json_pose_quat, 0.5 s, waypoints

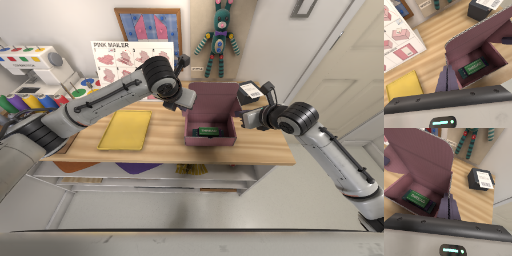R 545 -193 135, 71 19 -67, 32 -95 7, 2. L 552 34 163, 51 -14 -85, -37 -93 -7, 2. Base. Head 0 52. Camera 145 0 551, 61 0 -79, 0 -100 0
{"right": {"position": [0.545, -0.193, 0.135], "rotation": [0.036, -0.900, -0.161, -0.403], "gripper": 0.002}, "left": {"position": [0.552, 0.034, 0.163], "rotation": [0.019, 0.943, -0.192, 0.273], "gripper": 0.002}, "base": [0.000, 0.000, 0.000], "head": [0.000, 0.909]}

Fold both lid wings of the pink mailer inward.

{"right": {"position": [0.530, -0.173, 0.118], "rotation": [-0.010, -0.858, 0.039, -0.512], "gripper": 0.000}, "left": {"position": [0.529, 0.016, 0.144], "rotation": [0.005, 0.922, 0.013, 0.387], "gripper": 0.000}}
